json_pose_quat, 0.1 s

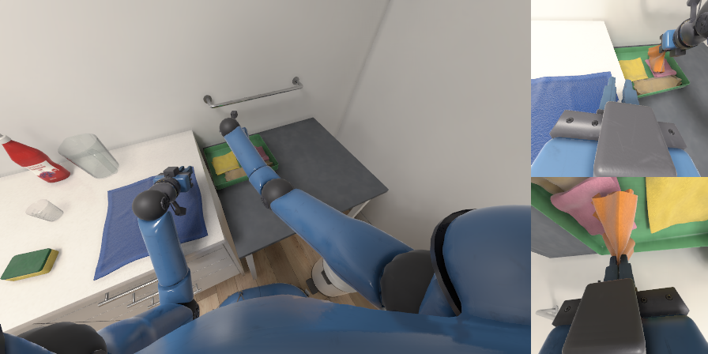R 795 -18 903, 58 -18 -79, 0 98 -21, 6. L 557 197 999, 88 -13 -47, -14 -99 0, 16. Base. Head -10 52. Camera 104 -13 1488, 60 -11 -79, -17 -98 0
{"right": {"position": [0.795, -0.018, 0.903], "rotation": [0.304, -0.031, 0.947, -0.104], "gripper": 0.006}, "left": {"position": [0.557, 0.197, 0.999], "rotation": [0.037, 0.854, -0.061, 0.515], "gripper": 0.016}, "base": [0.000, 0.000, 0.000], "head": [-0.176, 0.909]}

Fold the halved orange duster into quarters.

{"right": {"position": [0.793, -0.007, 0.891], "rotation": [0.305, -0.036, 0.946, -0.105], "gripper": 0.007}}
